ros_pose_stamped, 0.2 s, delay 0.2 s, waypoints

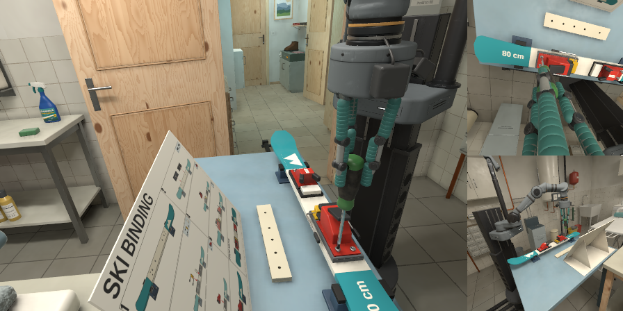R 600 278 241, 0 -1 -100, 37 -93 1, 31. Base. Camera 960 476 471, -49 -75 -45, -81 58 -7
pose: {position: {x: 0.6001, y: 0.2779, z: 0.2405}, orientation: {x: 0.982, y: 0.189, z: -0.003, w: 0.004}}
gripper: {position: 0.0310}
base: {forward: 0.0000, left: 0.0000, turn_left: 0.000}

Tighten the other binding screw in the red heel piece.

pose: {position: {x: 0.6020, y: 0.2792, z: 0.2385}, orientation: {x: 0.970, y: -0.244, z: -0.004, w: 0.003}}
gripper: {position: 0.0157}
base: {forward: -0.0001, left: -0.0001, turn_left: 0.000}
